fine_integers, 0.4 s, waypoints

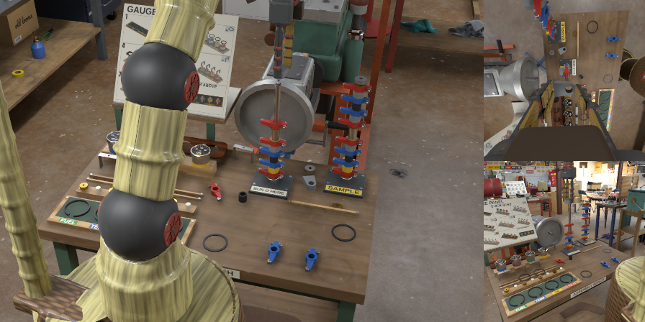R 710 3 1148, 0 0 -100, -99 -15 0, 47. Camera -550 -412 1806, 75 31 -59, 39 -92 2
71013,264,114775,-23769,20526,-82,4675

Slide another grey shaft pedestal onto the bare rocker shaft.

71086,354,107842,-23785,20508,-78,3697
